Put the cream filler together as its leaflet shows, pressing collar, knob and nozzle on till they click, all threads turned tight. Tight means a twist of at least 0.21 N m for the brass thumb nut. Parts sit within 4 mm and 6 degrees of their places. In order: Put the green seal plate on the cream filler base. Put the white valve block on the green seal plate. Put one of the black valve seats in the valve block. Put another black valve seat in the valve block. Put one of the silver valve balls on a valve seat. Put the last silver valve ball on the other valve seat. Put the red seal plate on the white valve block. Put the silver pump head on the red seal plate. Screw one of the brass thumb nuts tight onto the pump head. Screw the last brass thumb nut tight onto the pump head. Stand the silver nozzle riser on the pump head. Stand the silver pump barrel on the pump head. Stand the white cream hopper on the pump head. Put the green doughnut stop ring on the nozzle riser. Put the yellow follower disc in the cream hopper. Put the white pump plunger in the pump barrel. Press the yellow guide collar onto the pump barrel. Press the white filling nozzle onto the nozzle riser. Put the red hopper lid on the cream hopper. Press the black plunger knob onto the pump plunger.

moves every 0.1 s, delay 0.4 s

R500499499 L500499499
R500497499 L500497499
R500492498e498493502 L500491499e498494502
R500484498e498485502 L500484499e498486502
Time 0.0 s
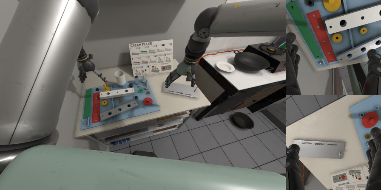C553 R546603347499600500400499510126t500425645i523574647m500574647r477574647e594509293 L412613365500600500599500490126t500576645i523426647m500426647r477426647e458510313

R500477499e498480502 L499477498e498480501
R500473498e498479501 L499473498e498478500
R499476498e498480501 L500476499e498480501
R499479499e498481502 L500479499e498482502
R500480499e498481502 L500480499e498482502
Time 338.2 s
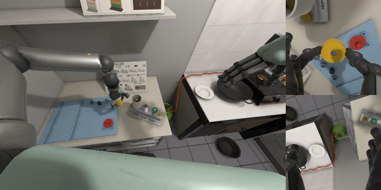C553 R586562312499600500400499510126t500425645i523574647m500574647r477574647e612491242 L454642340500600500453500412039t500530645i523421645m500473646r477422645e391542316

L549484503501505499500e545494508
L545498503500505499500e545501507
L536514503500503500500
L523527502500502500500
L510533500
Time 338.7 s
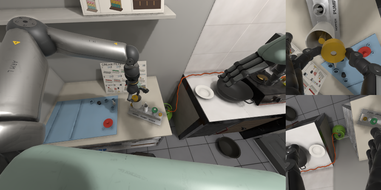C553 R586562312499600500400499510126t500425645i523574647m500574647r477574647e612491241 L482632343500600500446500416039t500530645i523421645m500473646r477422645e416532324

L502529499
L498520499
L498511499501500499500
hold
hold
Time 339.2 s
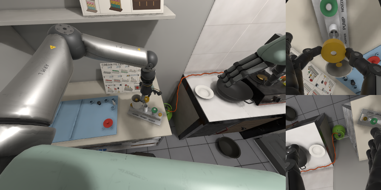C553 R586563312499600500400499510126t500425645i523574647m500574647r477574647e612491242 L499641345499600499441499419039t500530645i523421645m500473646r477422645e433539327

hold
hold
hold
L497499499
L496499498
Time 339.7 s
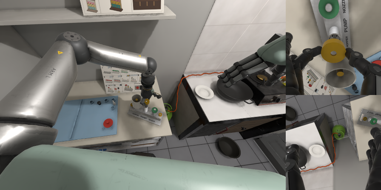C553 R586563312499600500400499510126t500425645i523574647m500574647r477574647e612491242 L499647345500600500441500419039t500530645i523421645m500473646r477422645e434543328

hold
L498499499
hold
hold
L499500499
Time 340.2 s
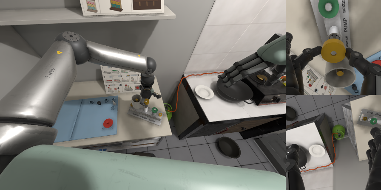C553 R586563312499600500400499510126t500425645i523574647m500574647r477574647e612491241 L499647345500600500441500419039t500530645i523421645m500473646r477422645e434543328

L499502498
L498503497
L498504498
L499505499
L499505499
L499505499
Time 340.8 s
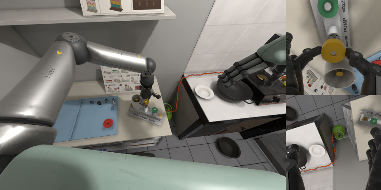C553 R586563312499600500400499510126t500425645i523574647m500574647r477574647e612491241 L498648345500600500441500419039t500530645i523421645m500473646r477422645e433543328

L499505499
L499505498
L499504499
L499505499e504502500
L499505499e504501500
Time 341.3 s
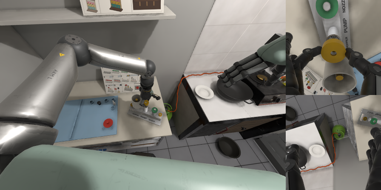C553 R586563312499600500400499510126t500425645i523574647m500574647r477574647e612491241 L498651344500600500441500419039t500530645i523421645m500473646r477422645e434545328

L498504499
L499504499
L499505499
L499505499
L499505499
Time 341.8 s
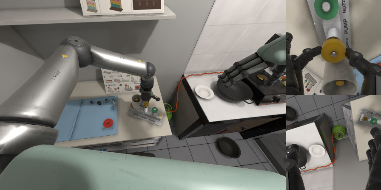C553 R586562312499600500400499510126t500425645i523574647m500574647r477574647e612491241 L498654344500600500441500419039t500530645i523421645m500473646r477422645e435546328

L499504499
L499504499
L499504499
L499505499
L499505499
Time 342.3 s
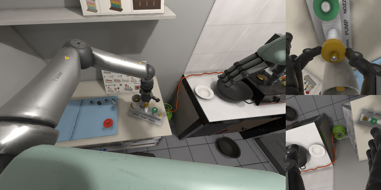C553 R586562312499600500400499510126t500425645i523574647m500574647r477574647e612491241 L498657344500600500441500419039t500530645i523421645m500473646r477422645e435548328

L499504499
L499504499
L499504499
L499504499
L499504499
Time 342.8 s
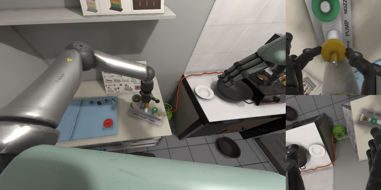C553 R586562312499600500400499510126t500425645i523574647m500574647r477574647e612491241 L498660345500600500441500419039t500530645i523421645m500473646r477422645e436550328

hold
L499499499
hold
hold
hold
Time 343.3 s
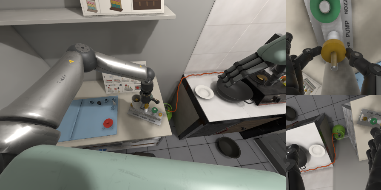C553 R586562312499600500400499510126t500425645i523574647m500574647r477574647e612491242 L498662345500600500441500419039t500530644i523421645m500473646r477422645e436552328

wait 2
Lt500490498m500514497
Lt500497499m500505499
Lt500501500m500499500
hold
Lt500501500
Lm500499500
Lt500503500m500497500
Lt500504500m500496500
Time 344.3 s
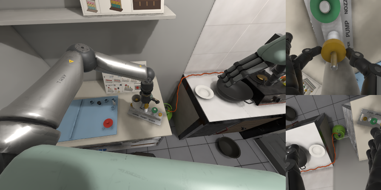C553 R586562312499600500400499510126t500425645i523574647m500574647r477574647e612491242 L498662345500600500441500419043t500532644i523421645m500471646r477422645e436552328

Lt500504500m500497500
Lt500502500i500490495m500498500r500490495
L498498499i500486492r500486492
L498493499i500488492m500499500r500486492
L499488499t500499500i500485488m500501500r500484488
L499489499t500495500m500505500r500488491
L499493499t500492500m500508500
L499495500t500489500i500496497m500511500
L499496500t500489500m500511500
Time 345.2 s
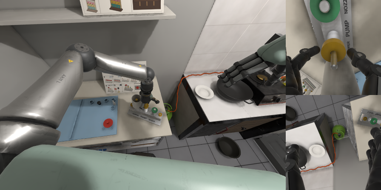C553 R586562312499600500400499510126t500425645i523574647m500574647r477574647e612491241 L498661344500600500441500419050t500535644i523411640m500467646r477412639e436551328

Lt500489500m500510500
Lt500498500i500501501m500503499
L499501499t500493498i500503503m500510496r500503502
L499503499t500499500i500501500m500502500r500500499
L499504499m500499501r500499499
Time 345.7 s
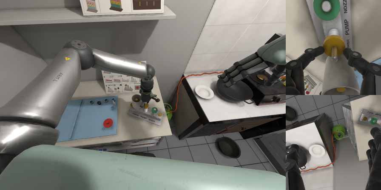C553 R586562312499600500400499510126t500425645i523574647m500574647r477574647e612491242 L498657345500600500441500419030t500525645i523397629m500478646r477397629e435549328

L499504499t500495499i500501500m500505499r500501501
L499506499t500489497i500502502m500515494r500504503
L499508499t500487495i500504503m500519492r500506505
L499508501t500488496i500505504r500506505
L499510500t500492498i500505504m500510496r500506505
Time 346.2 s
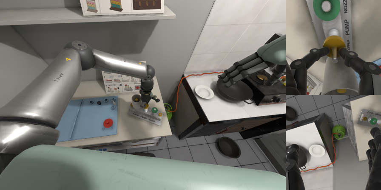C553 R586562312499600500400499510126t500425645i523574647m500574647r477574647e612491242 L498658345500600500441500419016t500519644i523400632m500485645r477398629e435550328

L498511500i500506504r500507505
L498513500i500504502r500507504
Li500503502r500507504
Lt500493499i500504502r500507504
Lt500492498i500505503m500512495r500507504
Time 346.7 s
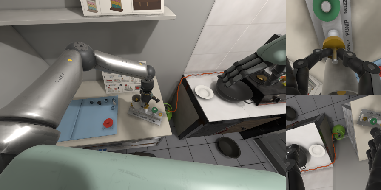C553 R586563313499600501400499510126t500425645i523574647m500574647r477574647e612491243 L499659346500600500441500419005t500514642i523407637m500492643r477405635e436551329

Li500504502r500507503
Li500504502r500506503
Lt500491498m500513495r500504502
L499511500t500493499m500510496r500502501
L499503500t500498500i500499500m500504499r500499500
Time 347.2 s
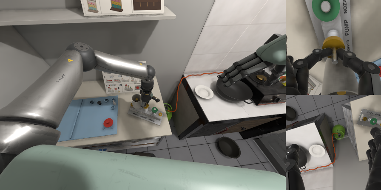C553 R586563313499600501400499510126t500425645i523574647m500574647r477574647e612491243 L499659346500600499441499419005t500514641i523414642m500491643r477416642e436551329

L498494500t500501500i500498499m500499500r500498499
L498486499
L499476498e498483499
L498466497
L497459498
L492457501500502500500
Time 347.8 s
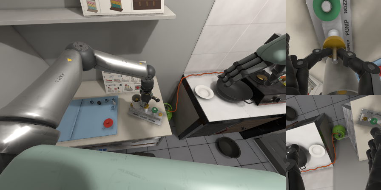C553 R586563313499600500400499510126t500425645i523574647m500574647r477574647e612491242 L498658345500600500441499419007t500515642i523417643m500491643r477420644e436550328

L483461505500504501500t500501500m500500499
L469475510500506500500t500505500i500499499m500495500r500498499e477482495
L457490512499508500500t500511502i500490494m500487502r500489494e467488494
L450504513499509500500t500511502i500487491m500486503r500484490e464498494
L450512514500510500500t500508503i500488492m500489503r500484490e466504494
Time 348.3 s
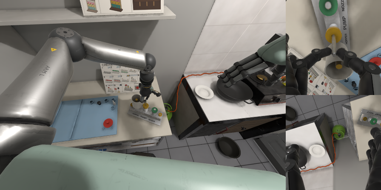C553 R586562312499600501400499510126t500425645i523574647m500574647r477574647e612491242 L498642345500600501441501419008t500515642i523416643m500490643r477420644e431539327

L450515514500510500500t500505502i500491493r500489492e468505493
L452515514500510500500i500494495m500497501r500493495e470505492
L451515514500510500500i500496497e473506492
L450515514500510500500t500501500i500498498r500496496
L451515514501510500500m500499500
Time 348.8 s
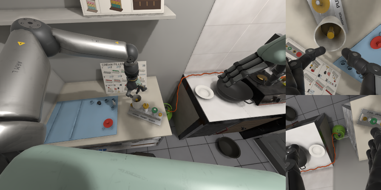C553 R586562312499600500400499510126t500425645i523574647m500574647r477574647e612491241 L478635351500600500430500428029t500524643i523406636m500478645r477408637e413534323

L451516514501510500500
L453518514500510500500r500496496e479515492
L457522512500509500500r500496496e483520494
L465529509501507500500
L475534507501505500500e496525500
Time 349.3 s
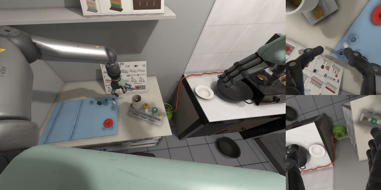C553 R586562312499600500400499510126t500425645i523574647m500574647r477574647e612491241 L448645360500600500416500445037t500528645i523398630m500474647r477400632e397537318

L485537504500503500500e501529503
L493536501e506526505
L498529500e508519505
L499521499e508511504
L500510498e505507504
